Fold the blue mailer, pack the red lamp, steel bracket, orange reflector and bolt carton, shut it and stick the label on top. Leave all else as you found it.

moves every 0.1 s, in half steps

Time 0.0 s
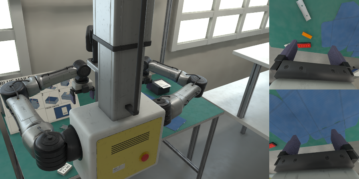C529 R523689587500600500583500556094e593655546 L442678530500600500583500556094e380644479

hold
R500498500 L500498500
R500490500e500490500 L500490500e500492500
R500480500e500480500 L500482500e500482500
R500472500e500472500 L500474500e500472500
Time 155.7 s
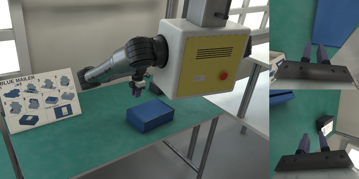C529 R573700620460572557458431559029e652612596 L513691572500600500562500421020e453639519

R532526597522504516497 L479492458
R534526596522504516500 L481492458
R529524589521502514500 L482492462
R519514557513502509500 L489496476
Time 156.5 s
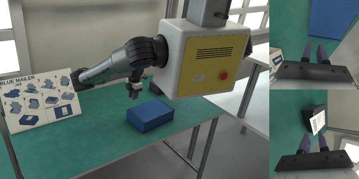C529 R580705641454557568468418547026e656621591 L509689563500600500562500421020e446638512

R498504501
R490520516
R482538529500500500497
R477538534
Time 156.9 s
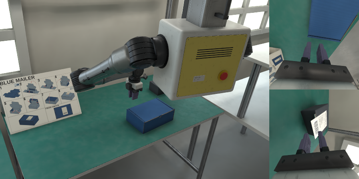C529 R577711645454557568468418547026e652625591 L509689563500600500562500421020e446638512

R479530534
R481518533500498500495
R482510529
R487504519
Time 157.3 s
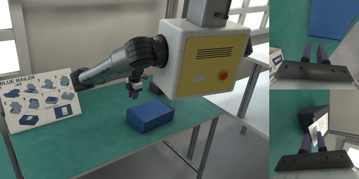C529 R573714651453557567468418547020e644629591 L509689563500600500562500421020e446638512

hold
hold
R502500499500502500480
hold
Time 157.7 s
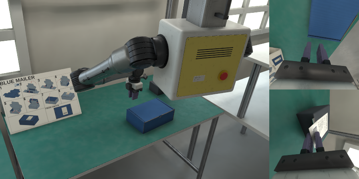C529 R573714652454557568468418547008e643629591 L509689563500600500562500421020e446638512

R500500500500500500500
hold
hold
hold
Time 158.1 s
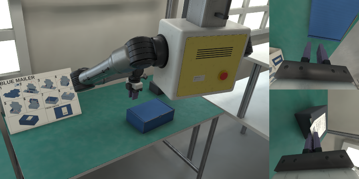C529 R573713652453556568469417546004e644629591 L509689563500600500562500421020e446638512

hold
R501510498
R503494495
R507476488
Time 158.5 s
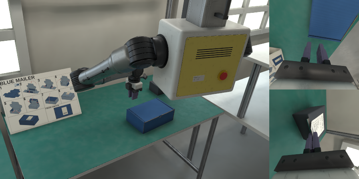C529 R572711652453556568469417546000e645628591 L509689564500600500562500421020e446638512

R517464474e527452515
R525448467
R524440470
R526440461
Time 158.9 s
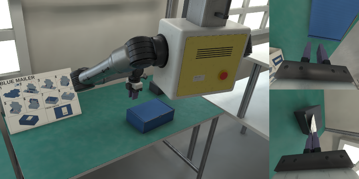C529 R577700645453557568468418547000e653618593 L509689563500600500562500421020e446638512

R532440448
R534438439
R517450432502498501500e546470486 L503500503
R493468423505498503500e524490490 L506502505
